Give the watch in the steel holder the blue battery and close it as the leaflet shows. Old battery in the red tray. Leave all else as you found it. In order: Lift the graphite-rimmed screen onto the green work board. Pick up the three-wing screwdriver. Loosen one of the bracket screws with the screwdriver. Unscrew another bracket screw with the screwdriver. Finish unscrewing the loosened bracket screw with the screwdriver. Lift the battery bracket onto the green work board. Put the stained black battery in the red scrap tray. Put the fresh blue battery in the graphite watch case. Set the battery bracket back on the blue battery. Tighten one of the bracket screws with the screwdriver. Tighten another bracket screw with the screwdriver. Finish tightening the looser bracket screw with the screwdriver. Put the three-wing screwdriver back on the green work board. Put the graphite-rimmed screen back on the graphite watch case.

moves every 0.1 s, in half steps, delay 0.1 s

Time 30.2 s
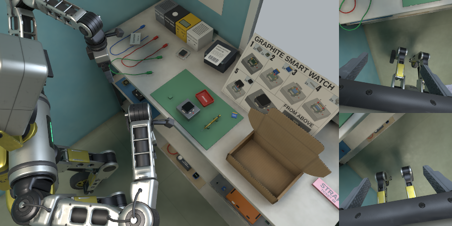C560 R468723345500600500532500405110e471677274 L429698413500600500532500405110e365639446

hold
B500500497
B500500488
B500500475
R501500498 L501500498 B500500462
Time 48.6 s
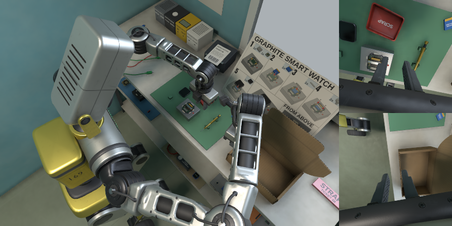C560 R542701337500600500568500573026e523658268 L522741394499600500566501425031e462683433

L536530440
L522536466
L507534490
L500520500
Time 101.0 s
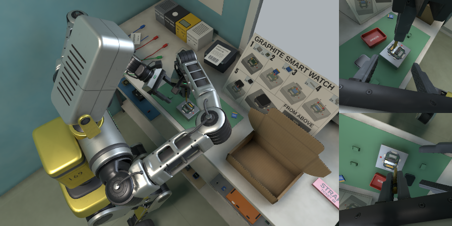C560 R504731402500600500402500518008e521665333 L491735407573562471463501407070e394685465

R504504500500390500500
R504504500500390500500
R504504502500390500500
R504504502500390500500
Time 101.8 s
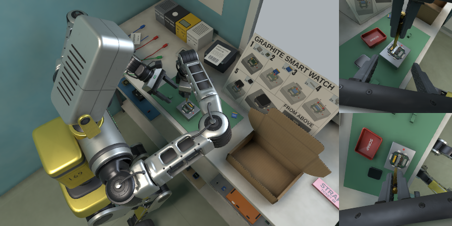C560 R505731403500600500485500401008e522671333 L491735407573562471463501407070e394685465

R500504504500390500500
R498504504500390500500
R498504504500390500500
R496504503500390500500
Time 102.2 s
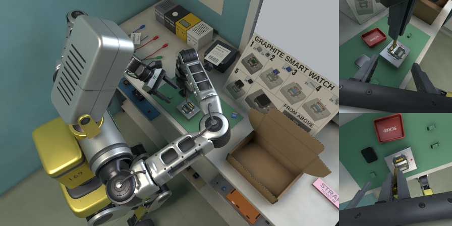C560 R505731404500600500561500420008e522674333 L491735407573562471463501407070e394685465

R496504503500390500500
R497502501500398500500
R498498499500434500500
R500496500500482500500
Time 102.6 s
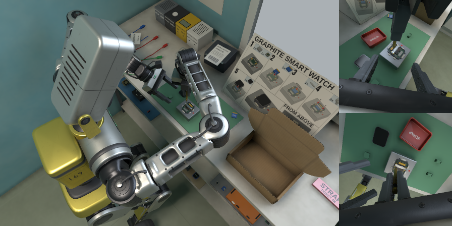C560 R505731404500600500599500483008e522676334 L491735407573562471463501407070e394685465

R500494500500540500500
R503496499500584500500e498486499
R504500497500604500500
R503500499500608500500
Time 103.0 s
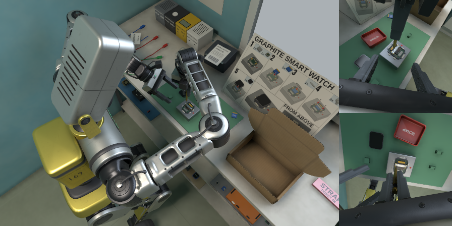C560 R505730404500600500586500449008e522675334 L491735407573562471463500407070e394685465

R501500498500610500500
R502500496500610500500
R502498496500608500500
R501498498500608500500
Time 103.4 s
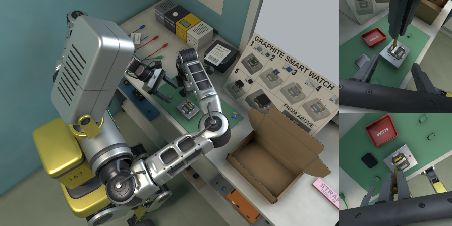C560 R505730403500600500522500403008e522673333 L491735407573562471463501407070e394685465

R499500497500610500500e498486499
R499502497500610500500
R500500496500608500500
R499500497500608500500
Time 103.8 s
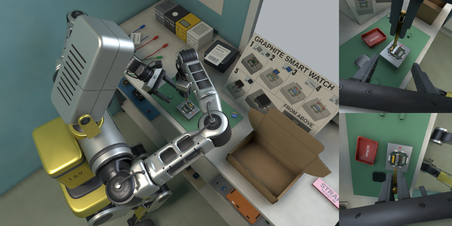C560 R505730403500600500445500416008e522670333 L491735407573562471463501407070e394685465

R496500498500608500500
R495500497500610500500e495478497
R496500498500610500500
R496498498500608500500
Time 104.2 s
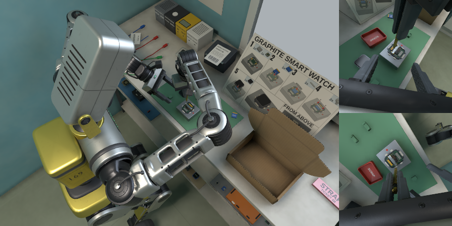C560 R505730402500600500402500482008e521667332 L491735407573562471463500407070e394685465

R497500501500608500500
R496500503498608499500
R495498504498610499500
R496500503500610500500
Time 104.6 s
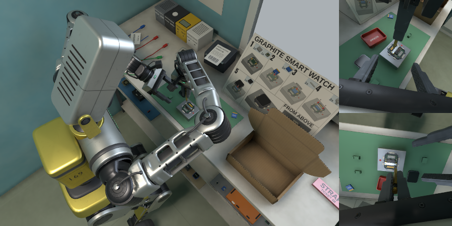C560 R504730403500600500418500558008e520664333 L491735407573562471463501407070e394685465

R499500502500608500500
R499500502500608500500
R499500502500608500500e486474506
R501500503500610500500
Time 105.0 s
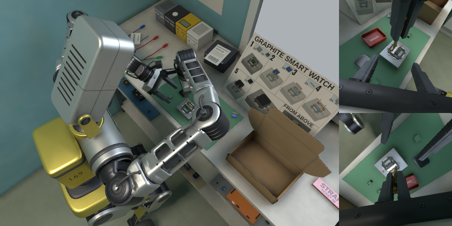C560 R504730403500600500485500599008e518660334 L491735407573562471463501407070e394685465

R501498503500610500500
R501500503500608500500
R501500503500608500500
R501500503500602500500
